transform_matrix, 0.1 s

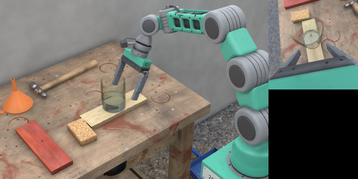R 167 -528 75, 46 0 -89, 1 -100 0, 110. Camera 966 560 1085, -49 -63 -60, -79 62 -1
matrix: 0.886 0.005 0.465 0.167 0.006 -1.000 -0.001 -0.528 0.465 0.003 -0.886 0.075; gripper: 0.110

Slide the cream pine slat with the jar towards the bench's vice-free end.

matrix: 0.895 0.004 0.446 0.134 0.002 -1.000 0.005 -0.528 0.446 -0.003 -0.895 0.069
